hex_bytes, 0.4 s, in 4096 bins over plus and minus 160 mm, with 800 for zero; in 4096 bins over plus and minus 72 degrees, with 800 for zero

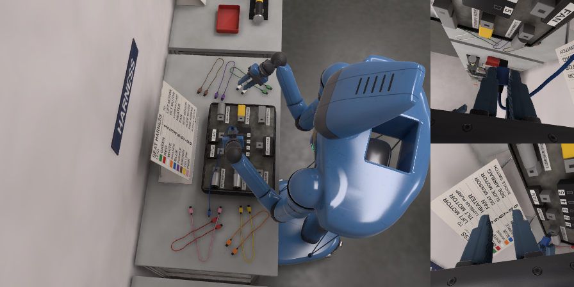R 63 1635 1028, -72 68 -13, 68 65 -34, 28. L 9 1723 822, -1 60 80, -100 3 -3, 17. Base. Camera 1986, -4 91 40, 100 4 0

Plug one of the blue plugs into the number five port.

800800800800800800B2D9346EEBED86B8D7884FFF800800800
